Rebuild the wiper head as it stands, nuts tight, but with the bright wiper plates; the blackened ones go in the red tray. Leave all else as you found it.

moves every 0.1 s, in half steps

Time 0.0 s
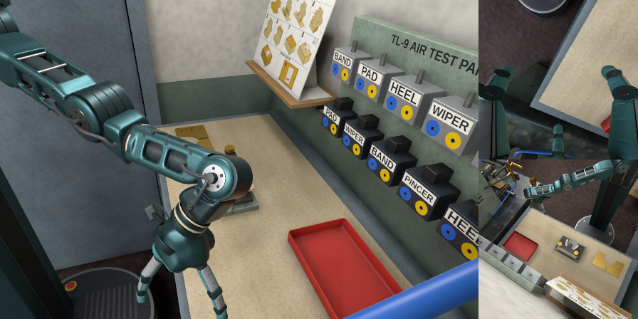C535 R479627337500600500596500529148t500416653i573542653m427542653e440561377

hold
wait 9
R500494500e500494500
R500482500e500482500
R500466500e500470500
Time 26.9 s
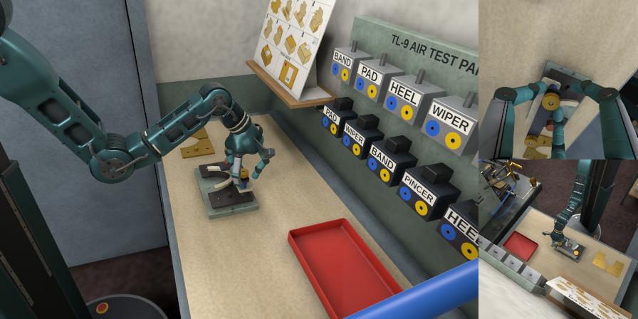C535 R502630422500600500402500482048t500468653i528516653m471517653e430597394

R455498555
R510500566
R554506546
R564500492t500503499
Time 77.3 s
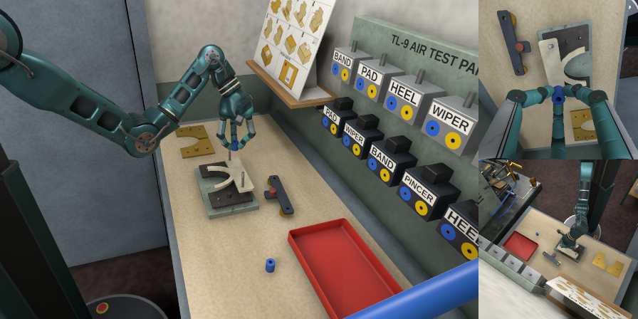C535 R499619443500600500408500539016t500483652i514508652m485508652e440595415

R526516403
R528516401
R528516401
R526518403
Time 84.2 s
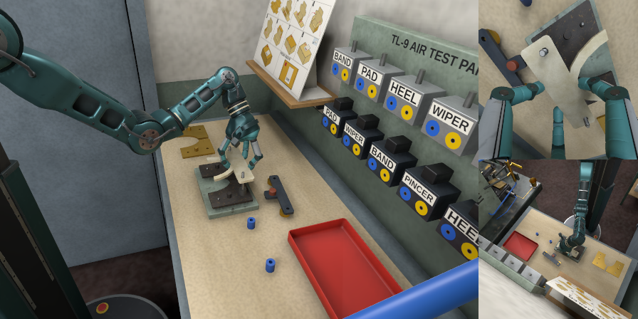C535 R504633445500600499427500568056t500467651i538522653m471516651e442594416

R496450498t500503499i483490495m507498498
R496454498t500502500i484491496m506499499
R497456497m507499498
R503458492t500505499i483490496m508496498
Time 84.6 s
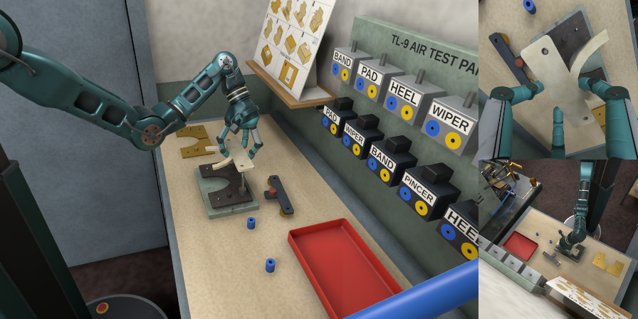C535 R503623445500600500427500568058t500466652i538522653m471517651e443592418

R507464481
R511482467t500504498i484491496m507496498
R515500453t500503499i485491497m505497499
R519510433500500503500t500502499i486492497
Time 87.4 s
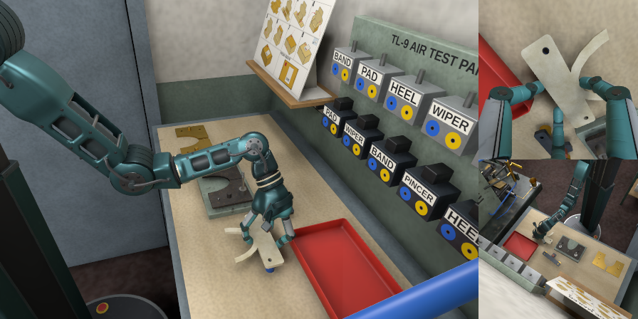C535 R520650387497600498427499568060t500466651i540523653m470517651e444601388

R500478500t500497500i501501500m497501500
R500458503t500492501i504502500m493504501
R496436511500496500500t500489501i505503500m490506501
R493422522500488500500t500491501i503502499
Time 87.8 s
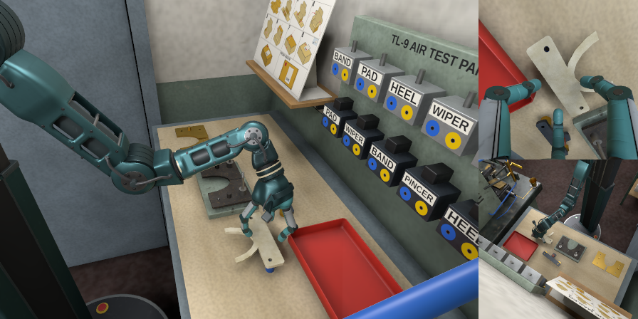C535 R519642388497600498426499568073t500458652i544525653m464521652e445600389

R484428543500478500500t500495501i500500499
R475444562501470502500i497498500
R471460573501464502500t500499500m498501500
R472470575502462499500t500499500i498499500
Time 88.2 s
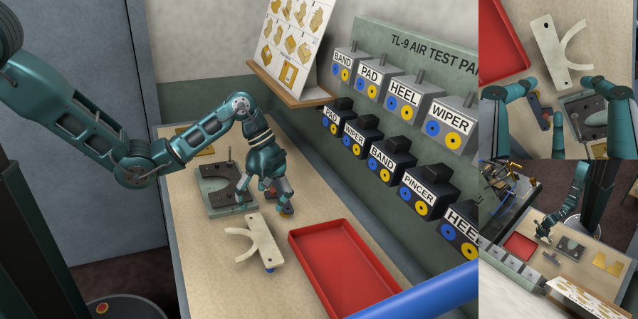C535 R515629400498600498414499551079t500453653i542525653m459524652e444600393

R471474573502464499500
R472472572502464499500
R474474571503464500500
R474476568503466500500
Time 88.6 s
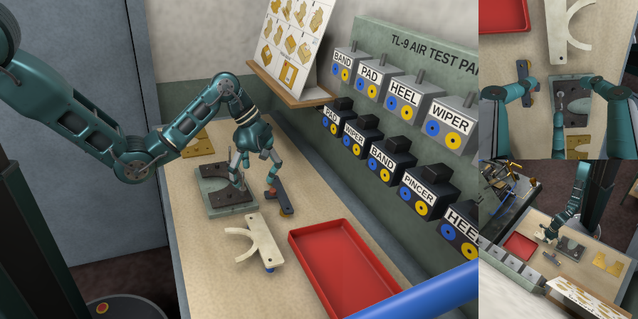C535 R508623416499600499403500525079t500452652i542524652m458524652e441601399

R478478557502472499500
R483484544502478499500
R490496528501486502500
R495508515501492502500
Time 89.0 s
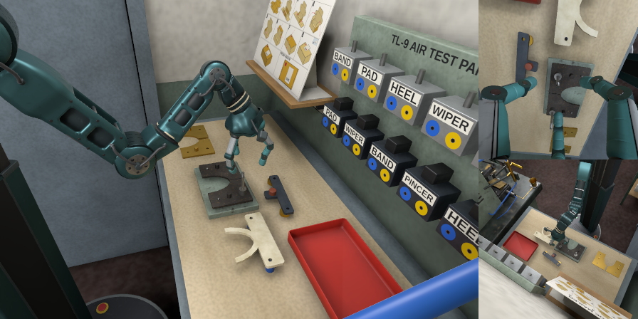C535 R504620426500600499400500508079t500452652i542524652m458524652e440601402

R498508507
hold
hold
R500500500
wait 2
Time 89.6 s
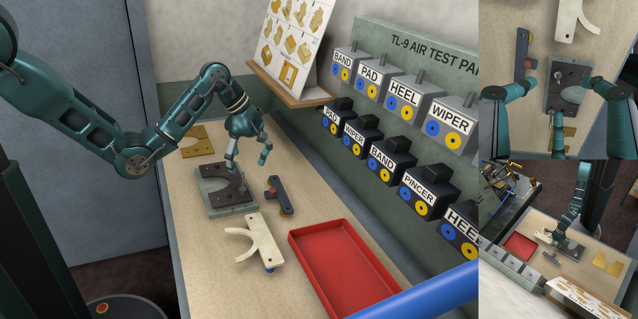C535 R504621427500600500400500506079t500452652i542524652m458524652e439601402

R500512500t500506500i495497500m505497501
R500524500t500511500i490494500m510494501
R500530500t500512500i490494500m510494500
R500528500t500512500i490494500m511494500
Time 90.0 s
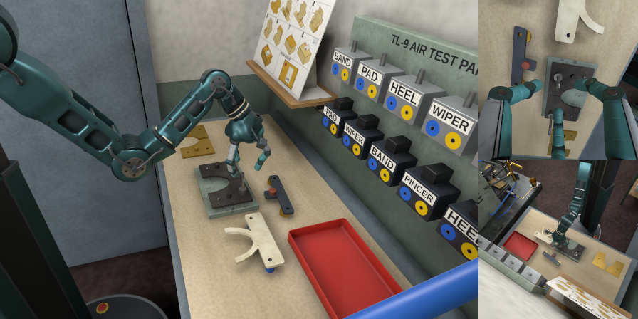C535 R504626427500600499400500506058t500463653i533519653m467519653e438602401

R500528500t500512500i489494500m511494500
R500530500t500503499i496498499m504498499
R500530500t500509497i489494496m511494496
R500528500t500503500i497498500m503498500
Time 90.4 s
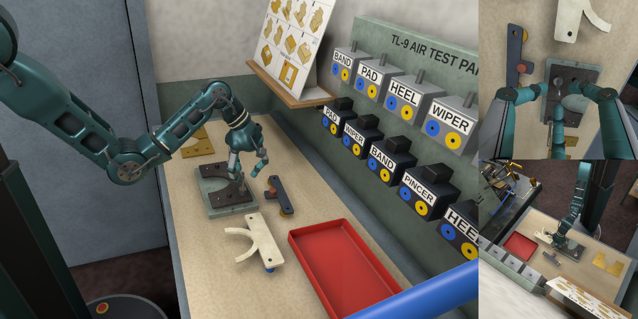C535 R504632427500600500400500506035t500474651i522513651m478513651e435604400

R500528500t500505499i494497498m506497498
R499530498t500498502i502501502m498501502
R499530498t500502499i497498499m503498499
R500528500t500508497i490494496m510494496
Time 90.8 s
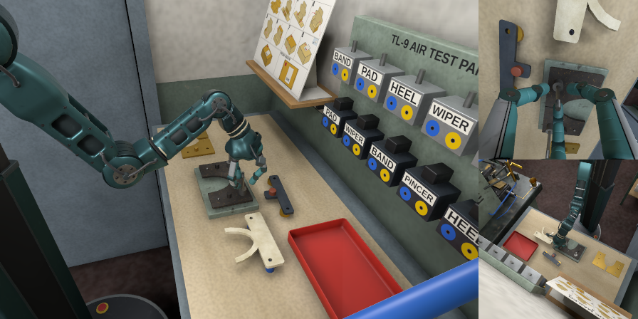C535 R504639427500600500400500506031t500476651i520512651m480512651e433605399

R500528500t500499501i501501501m499501501
R500528500t500496502
R500528500
R500524500
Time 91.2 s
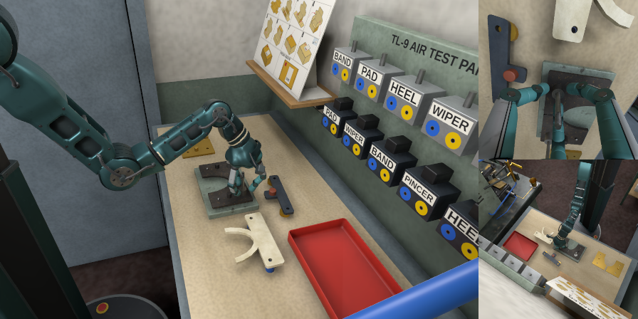C535 R504645427500600500400500506034t500474652i522513652m478513652e431606398

R500514500
hold
hold
Rt500503500i498499500m502499500
Rt500509500i493496500m504498500
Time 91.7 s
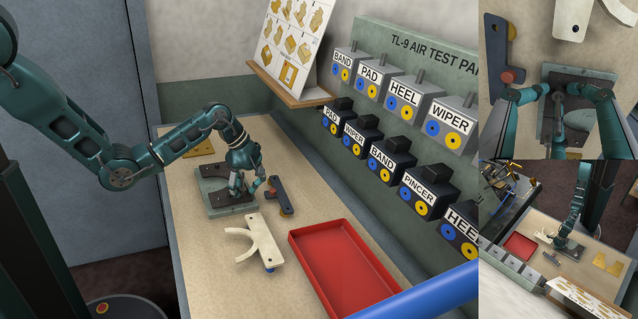C535 R504646427500600500400500506033t500475653i521512652m479512652e431606398

Rt500505500i492495500
Rt500505500i496498500m504498500
Rt500504500i497498500m504498500
Ri498499500m504498500
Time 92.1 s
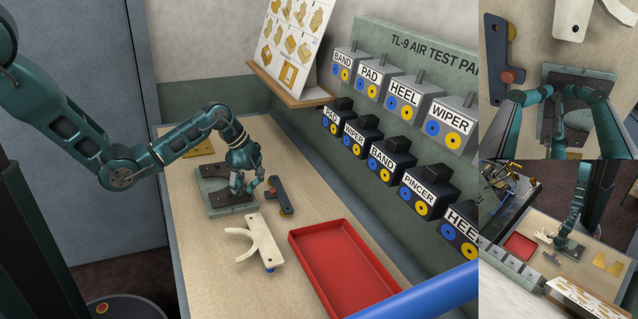C535 R504646427500600500400500506020t500482653i516509653m483510653e431606398

Rt500502499i497498499m502499499
Rt500504498i493496497m505497497
R500496500t500505497i493496496m506497496
R500480500t500506497i493496496m506496497
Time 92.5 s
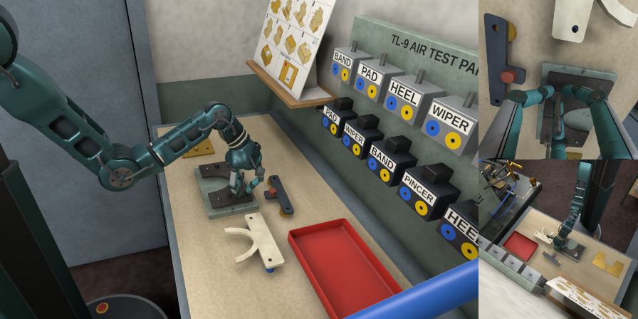C535 R504645427500600500400500506017t500483652i514508652m485509651e431606398

R500462500
R500446500i493496497
R500438500
R500436500
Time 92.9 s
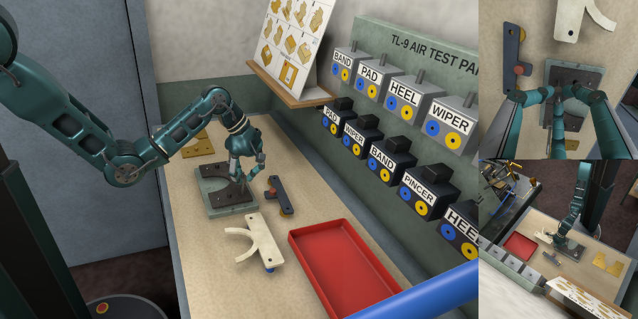C535 R504633427500600500400500506017t500483652i514508652m485509651e434605399

R500440500t500506498i492495496m507496497
R500450500t500507497i491494495m508495496
R500458500
R499458498
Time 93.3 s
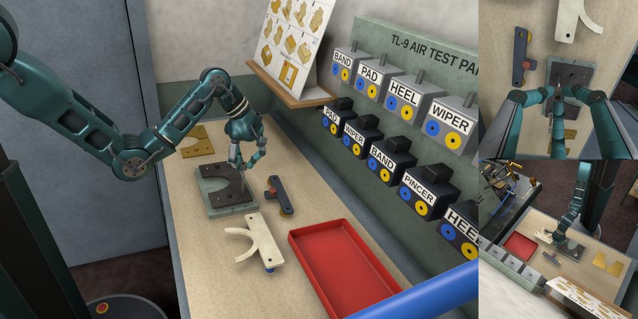C535 R504623427500600500400500506016t500484652i514508652m485509651e438602401

R496460495500504500500
R492480488500510500500
R487500482500516500500
R480516475500522500500
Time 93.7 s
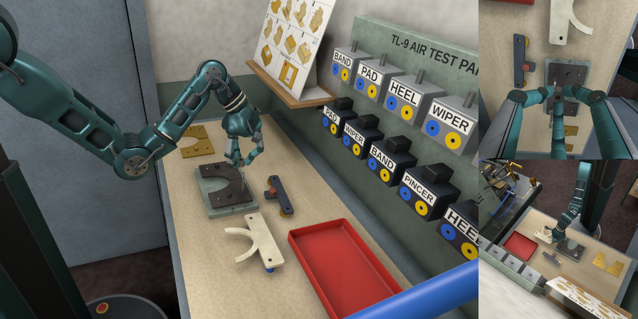C535 R502619424500600500401500515016t500484652i514508652m485509651e439601402

R475526469498528501500
R471534464498532501500
R469536461500534500500
R467536460500536500500
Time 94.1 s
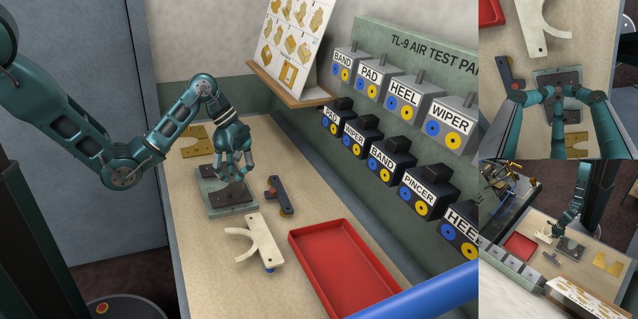C535 R495627416500600500408500539016t500484652i514508652m485509651e432606398

R467536460498538501500
R467538460498536501500
R467538460500536500500
R469536458500536500500i491494496m507495497
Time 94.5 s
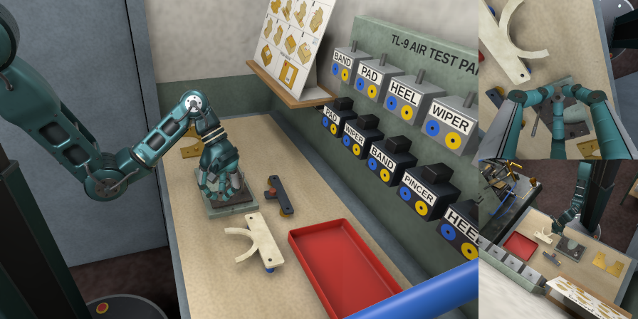C535 R488635407500600500422500563016t500484652i514508652m485509651e425610393

R470536460500536500500
R470534463498534501500
R473530466498532501500
R478526474500524500500
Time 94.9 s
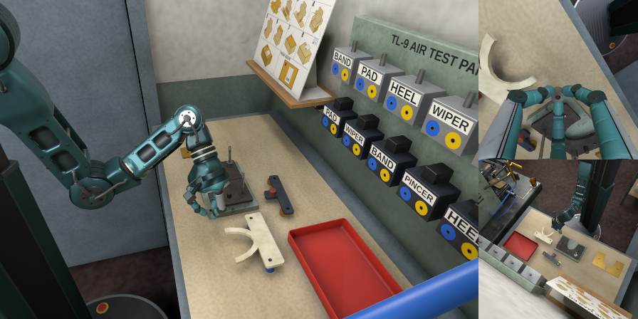C535 R482642399500600500441500580016t500484652i514508652m485509652e418612389

R483524480500518500500i491494495m507494497
R490526485498512501500i491494495m507494497
R492532491498508501500i491494495m507494496
R496538495i491494495m507494496
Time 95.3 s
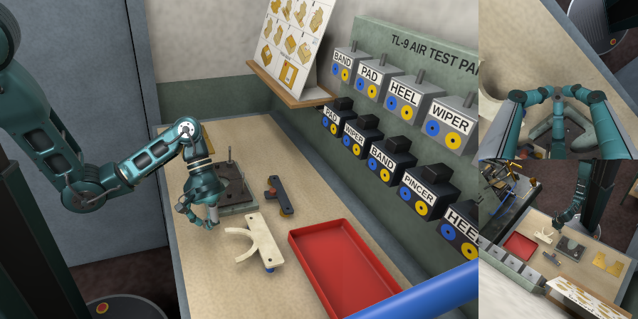C535 R480649396499600500448500585016t500484652i514508652m485509652e415613387

R500538500i491493495m507494496
R500532500i491493495m507494496
R500522500i491493495m507494496
R500510500i491493495m507494496
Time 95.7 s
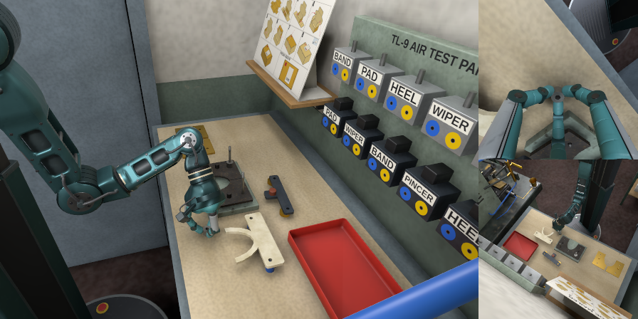C535 R480655396499600500447500585016t500483652i514508652m485509652e413614386

Ri491493495m507494496
Ri491493495m506494496
Ri491493495m506494496
Rt500506497i494495496m505496497
Rt500502499i498498499m502498499
Rt500499500i501500500m500500501
R500498500t500499500i501501500m499501500
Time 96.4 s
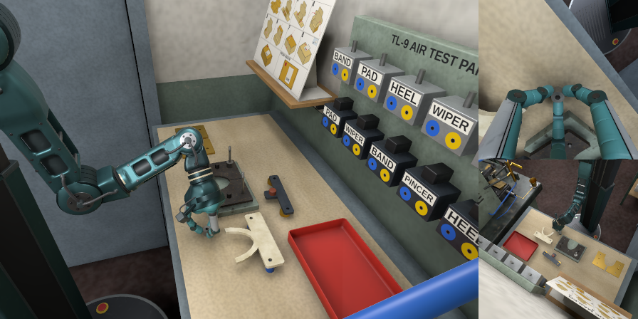C535 R480655396499600500447500585019t500482652i515508652m484509652e413614386

R500494500t500498500i502501500m498501500
R500478500t500498500i502501500
R500462503t500494500i506503500m495503500
R503448513502496499500t500493500i507504500m495503500
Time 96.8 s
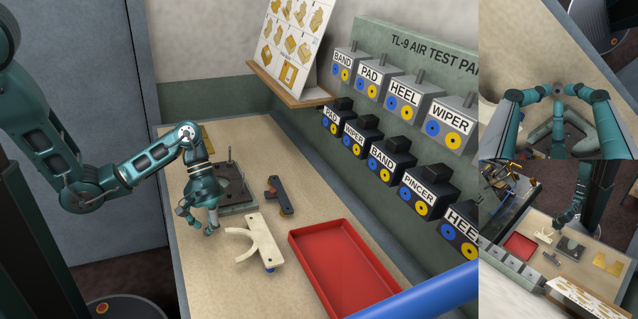C535 R480649396499600500447500585027t500478652i518511652m481511652e414613386

R507440526500490500500
R511448546500484500500
R516462563500478500500m499501500
R519468579500472500500
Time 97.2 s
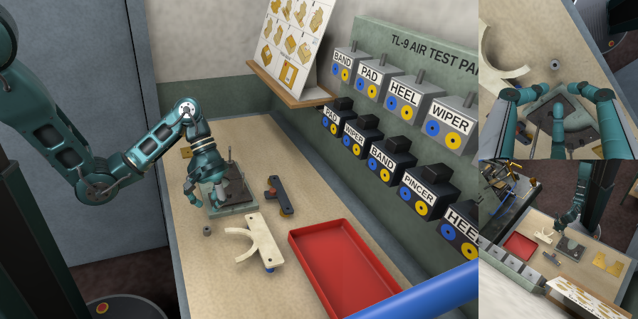C535 R483638408500600500436500577035t500474652i523513652m478513652e420611391

R521468591500468500500
R522468595500468500500
R522468595500468500500
R521468594501466502500
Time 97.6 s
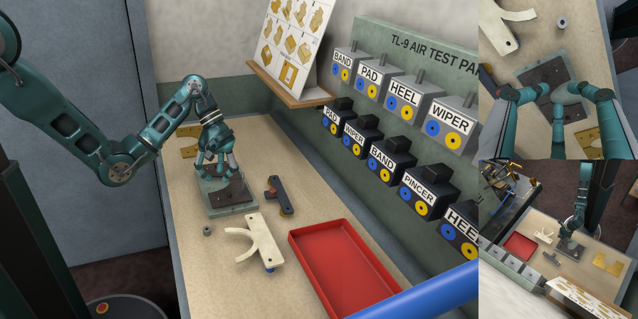C535 R487631429500600499419501559035t500474652i523513652m478513652e427607402

R519468595503466500500
R522468595502466499500
R521468594500468500500
R520470586501470502500
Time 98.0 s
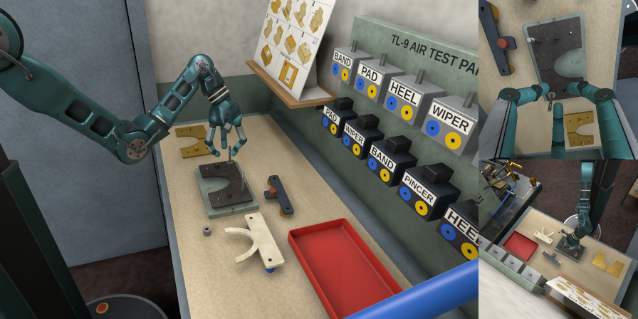C535 R491624449499600499407500537035t500474652i523513652m478513652e433599414

R516474573503474500500
R513482555502480499500
R509488537502486499500
R503494519
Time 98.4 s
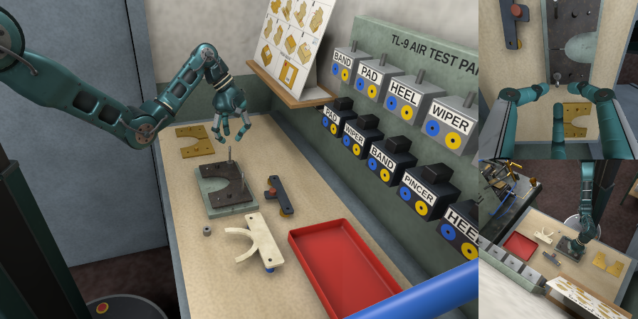C535 R494621460500600499403500523035t500474652i523513652m478513652e437593421

hold
hold
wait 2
R502518499
R502540499
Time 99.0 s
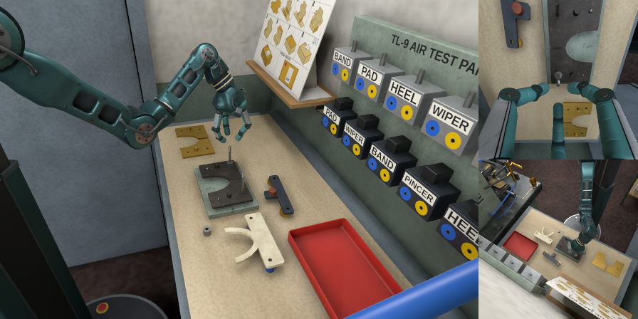C535 R494622461500600500403500523035t500474652i523513652m478513652e437594421

R499564498
R500578500
R500578500
R500568500
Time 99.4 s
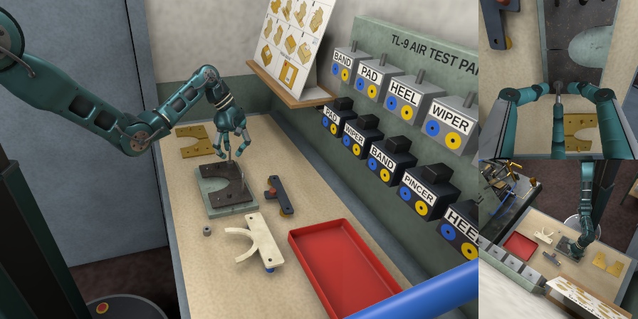C535 R494638460500600499403500523035t500474652i523513652m478513652e434597418

R499552498
R499534498
R500516500
R500504500
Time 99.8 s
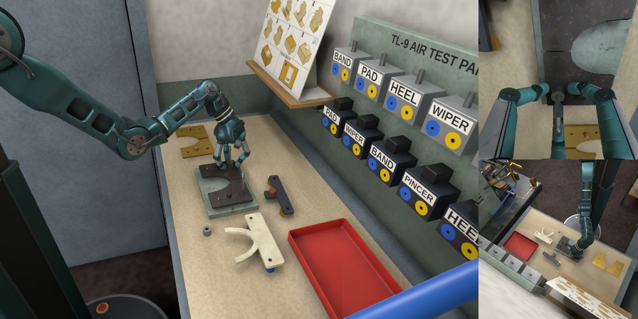C535 R494646460500600499403500523035t500474652i523513652m478513652e433599417

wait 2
Rt500502500i498499500m502499500
Rt500508500i493496500m507496500
Rt500501500i498499500m501499500
Rt500504499i494496498m506497498
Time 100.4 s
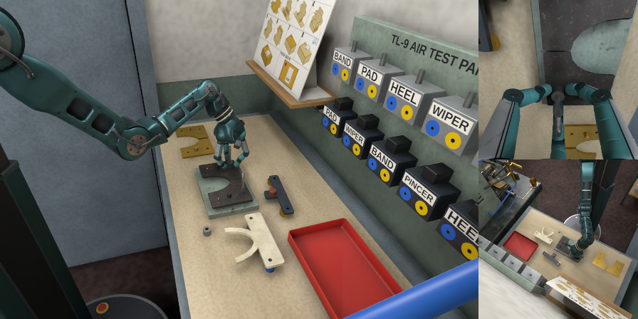C535 R494646460500600500403500523026t500479652i519511653m481511652e433599417

Rt500503500i497498500m503498500
Ri496498500
Rt500503501i497498501m502499501
Rt500501500i498499500m501499500
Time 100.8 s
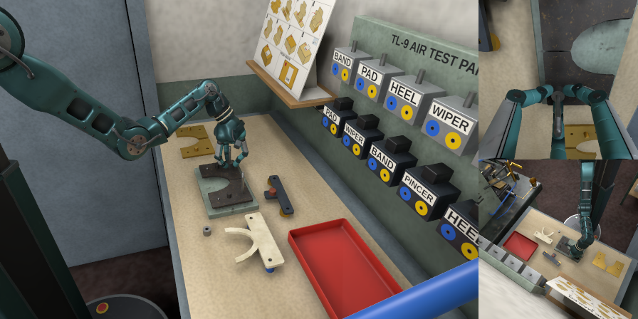C535 R494646460500600500403500523019t500482653i515509653m484509653e433599417

Rt500504498i495497497m506497497
Rt500505497i494496496m507496496
R500498500t500506498i493496497m507496497
R500480500
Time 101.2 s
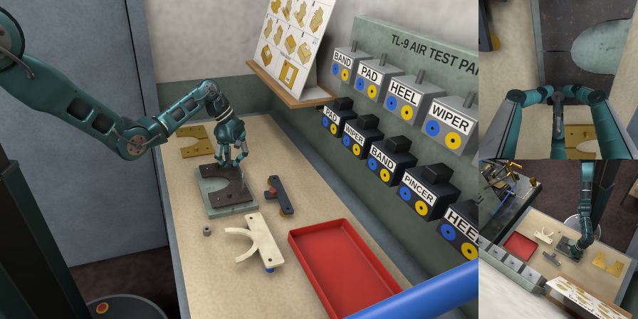C535 R494645460500600500403500523017t500483652i514508652m485508652e433599417

R500458500
R500444500i493496497m507496497
R500436500
R500436500t500506497i493496496m508495496
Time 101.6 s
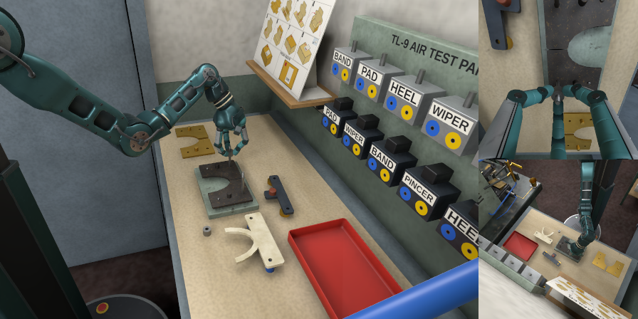C535 R494633460500600500403500523017t500483652i514508652m485508652e434597418

R500440500t500507497i492495496
R500450500m509495496
R500460500
R495474507500502500500
